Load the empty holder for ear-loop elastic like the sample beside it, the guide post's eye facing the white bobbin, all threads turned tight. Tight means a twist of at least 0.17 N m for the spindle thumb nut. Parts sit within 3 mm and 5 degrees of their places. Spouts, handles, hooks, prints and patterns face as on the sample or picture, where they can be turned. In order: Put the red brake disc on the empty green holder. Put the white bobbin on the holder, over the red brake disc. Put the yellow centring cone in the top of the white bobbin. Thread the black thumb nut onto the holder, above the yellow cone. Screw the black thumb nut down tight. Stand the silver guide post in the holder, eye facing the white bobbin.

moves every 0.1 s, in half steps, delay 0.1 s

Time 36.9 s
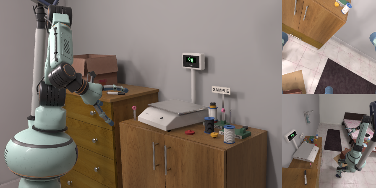C511 R466576592563558551565495424142t500418647i571541647m429541647e413488628

hold
B501499501
B505495504
B511490508
B516486512
B521482516
B526477520
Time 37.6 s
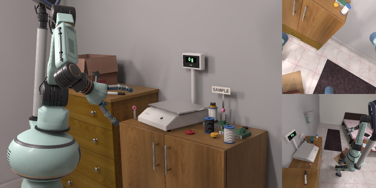C511 R474576591562558552567495426142t500418647i571541647m429541647e422488626

B529474523
B533471526
B536469528
B539466530
B539465530
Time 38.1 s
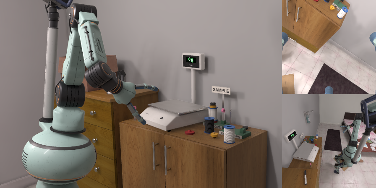C511 R502576591557558558574495433142t500418647i571541647m429541647e448488620

B540464531
B541464532
B541465531
B540465531
B537468529
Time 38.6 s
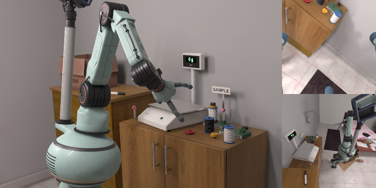C511 R538576594549558564581495442142t500418647i571541647m429541647e481488617

B535470527
B532472525
B529474522
B525478519
B519483515
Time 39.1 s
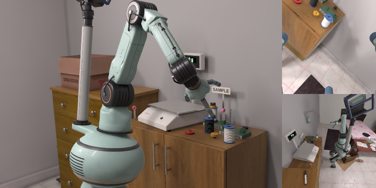C511 R564576599543558569586495450142t500418647i571541647m429541647e502488617

B514487512
B509491508
B504496503
hold
hold
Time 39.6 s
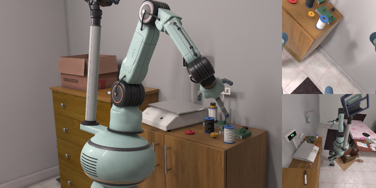C511 R575576602541558570588495453142t500418647i571541647m429541647e512488617

hold
hold
R498506514494496495500t500503500i497498500m503498500
R494512532486490491500t500512500i490494500m510494500
R492518556477482486500i490494500m510494500
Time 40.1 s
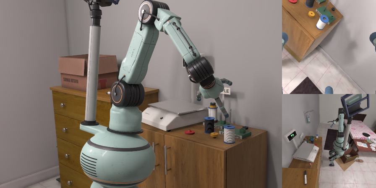C511 R574577603541559570589493454142t500419647i570540647m430540647e512487618

R490524575468474482500t500510499i491495499m509495499
R487530591464466478500t500507499i491495499m509495499
R485532597461462478500t500505500i490495500m510495500
R485534597463460479500t500505500i489494500m511494500
R485534597464460481500t500506500i489494500m511494500
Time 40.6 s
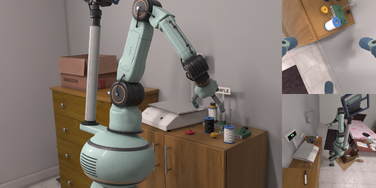C511 R572584624535571561593467484111t500435646i554531646m446531646e504483634

R486534598463458482500t500508500i490494500m510494500
R486534598464456483500t500509500i491494500m509494500
R485534597466454485500t500509500i496497500m504497500
R483534598466452485500t500509500i496498500m504498500
R486532598469452487500t500508500
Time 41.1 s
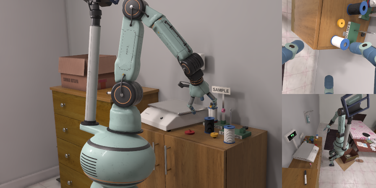C511 R568594650527585546582455535082t500446646i540523647m460523647e493481646

R486534598469452490500t500502500i495497500m505497500
R488534596470450493500t500514498i480489495m520489495
R488534596471450494500t500505500i494496499m506496499
R487536601473448495500t500501501i505503501m495503501
R487534601474446497500t500496501
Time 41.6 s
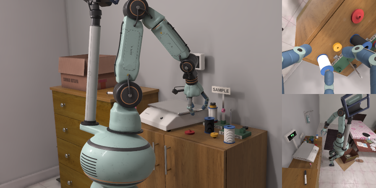C511 R563605679516595527547468582054t500459646i528516645m472516645e497482649

R487534601474446500500
R488534599477446502500
R487536601478444505500
R488536596478446505500
R488538589482450506500
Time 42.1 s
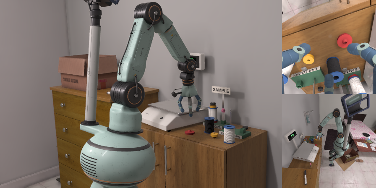C511 R559614706506599510499490600072t500456647i538522647m462522647e511490665

R489538579486456507500
R493536552491470505500
R495530527495484503500
R498516509
R499506502
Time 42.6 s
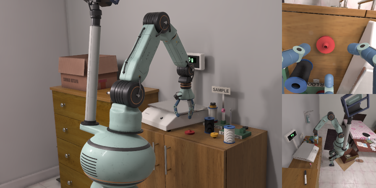C511 R557624721500600499471501596072t500456647i538522647m462522647e518498677

hold
hold
R506514499t500503499i496498499m504498499
R511530499t500508499i490494498m510494498
R517550498500502500500t500504500i495497499m505497499
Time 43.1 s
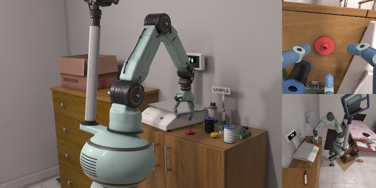C511 R558626721500600500471500596068t500458646i536521646m464521646e519498677

R520560498500504500500t500499501i502501501m498501501
R516554500501504498500t500496501i505503501m495503501
R510538500
R506522499
hold
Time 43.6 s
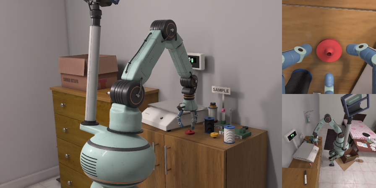C511 R562639721500600500473500596067t500458647i536521647m464521647e526506683

hold
hold
R500512500
R500526500
R500532500
R500528500t500506500i496497500m504497500
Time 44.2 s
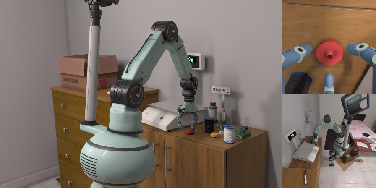C511 R562643721500600500473500596068t500458647i536521647m464521647e528509685

R500518500
R500510500t500506500i496497500m504497500
Rt500506500i496498500m504498500
Rt500506500i495498500m505498500
Rt500506500i495498500m505498500
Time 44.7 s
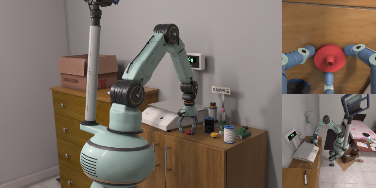C511 R562646721500600500473500596056t500465647i532518647m468518647e529511686

Rt500501500i499500500m501500500
Rt500506498i493496498m507496498
Rt500511496i487492495m513492495
R500498500t500514495i482489493m518489493
R500484500
R503466500
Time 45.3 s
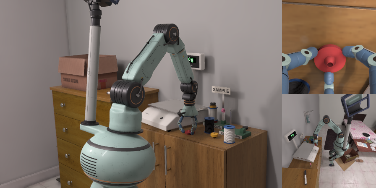C511 R562646721500600500473500596049t500470646i529517646m471517646e529510686

R511442496500496500500i484490494m517491494
R525422492499490502500
R547416484499482502500
R565422478500474500500
R580430478500468500500
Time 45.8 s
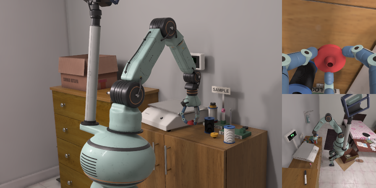C511 R569628718500600500463500593049t500469646i529517646m471517646e525502677

R588440485500466500500
R596446494500464500500
R597452502500464500500
R598454511500466500500
R600456518500466500500
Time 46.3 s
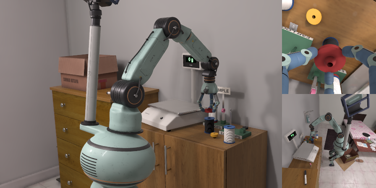C511 R591613716499600500438500579049t500469646i529517646m471517646e531504674

R594464518500466500500
R585476516501470498500
R561496511501480498500
R533514507501490498500
R513514503
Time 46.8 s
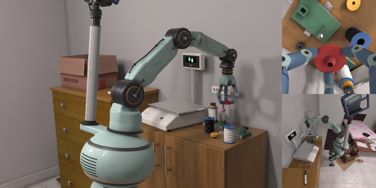C511 R615606720499600500418499558049t500469646i529517646m471517646e544519678

R503506500500498497500
hold
hold
R501502493
R504502483
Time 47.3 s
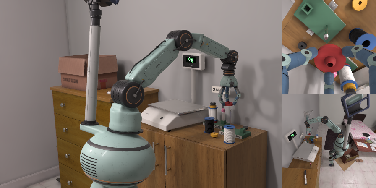C511 R616607720500600500417500556049t500469646i529517646m471517646e544519678

R506504471i483491494
R505506465
R503506468
R502504478
R500506490
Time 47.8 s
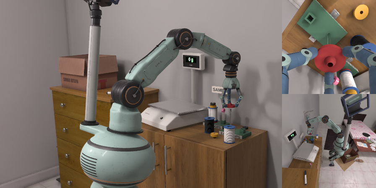C511 R617609712500600500418500557049t500470646i529517646m471517646e545517674

R501510496
R500514500
R500514500
hold
hold
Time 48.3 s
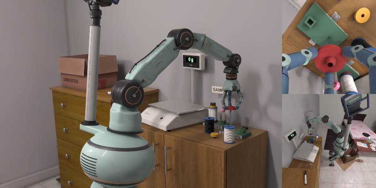C511 R617612711500600500418500557049t500470646i529517646m471517646e545518674

hold
R500516500502500501500
R500534500
R500554500
R500566500
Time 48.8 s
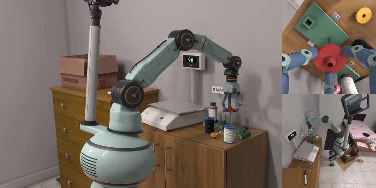C511 R617615711499600500418499557049t500470646i529517646m471517646e546519675

R500572500
R500570500
R500560500
R502544501t500509497i487493496m513493496
R503524503t500503499i496498499m505498499
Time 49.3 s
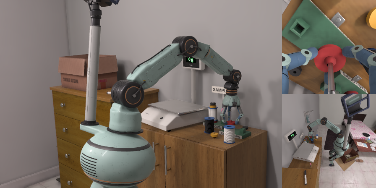C511 R617633711499600500418499557049t500470646i529517646m471517646e551527677

R503508503500500497500t500499500i501500500m499500500
R502500501503500490500t500497500i502501500m497501500
R500500500510500482500t500496500i502501500m496501500
R498500499512500476500i501501500
R497502497512500473500m499500500
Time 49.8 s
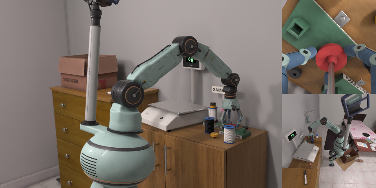C511 R618637712509600505418504557057t500466646i534519647m468518646e549523676

R494504498512500473500
R494506498512500476500m501500500
R494506498512500476500
R494506498511500478500
R494504498507502482500
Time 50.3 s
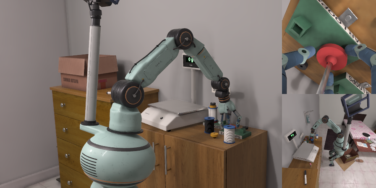C511 R617637712529594515420516558058t500465646i534520647m468519646e544517675

R497504497506502487500
R498504499504500493500
hold
hold
R498488499500502500500t500493500i506503500m495502500
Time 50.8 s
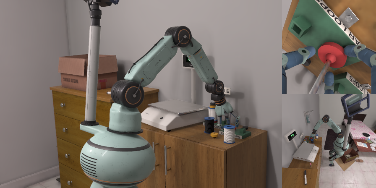C511 R616638711539590519422522559057t500465646i532519646m468519646e542515674

R497468497500504500500t500490500i510505500m493504500
R497438497500512503500i507504500
R498416499500522503500i503501500
R500400497499526502500
R498398490499530502500t500499500
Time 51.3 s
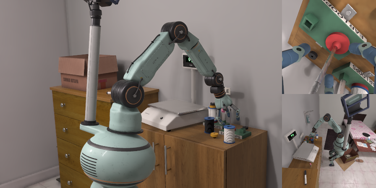C511 R616623711540591514429520568074t500455646i540523646m462522646e534505671

R488422461499536502500
R478458430497540500500
R473496410497536500500m499500500
R470522405498532499500
R470536408500528497500
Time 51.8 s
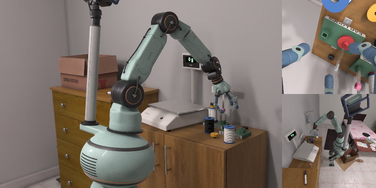C511 R612610697542591501452521585075t500455646i540523646m461522646e526497666

R474538419500526497500
R482536446498520499500
R490530471500514500500
R496518489500508500500
hold
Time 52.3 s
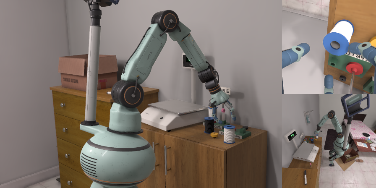C511 R606619679543590493471521593075t500455646i540522646m461522646e527496662

hold
hold
R497514500
R494530498
R496546499498500499500
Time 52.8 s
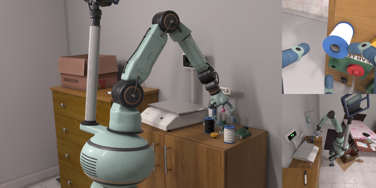C511 R605622679543590492472521594075t500455646i540522646m461522646e529498663

R497552500
R499548502
R500536500t500505500i496498500m504498500
R498520499
R498508499t500505500i496498500m504498500
